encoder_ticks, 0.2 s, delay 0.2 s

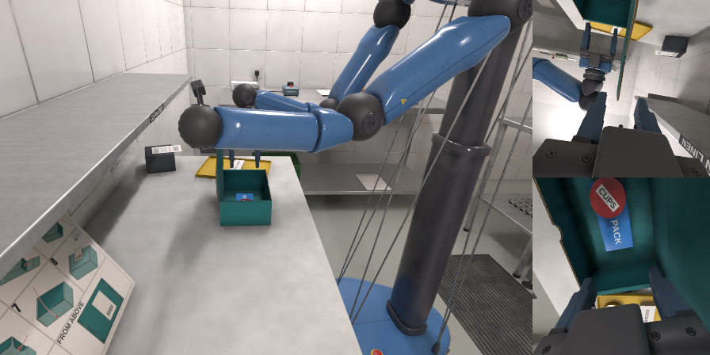R joints -11 25 84 0 -109 -74, 568 -117 973, 0 0 -100, 100 -9 0, 74. L joints 9 49 48 70 -106 91, 668 105 1147, -9 -93 -36, 100 -10 0, 40. Torso joints 777. Base. Camera 666 855 1387, -16 -89 -43, -99 16 3
1918,2331,3007,2050,806,1211,74,2151,2600,2595,2842,842,3085,40,777,0,0,2048

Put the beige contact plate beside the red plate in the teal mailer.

2014,2279,3068,2048,795,1006,74,2151,2600,2595,2841,842,3085,40,777,0,0,2048
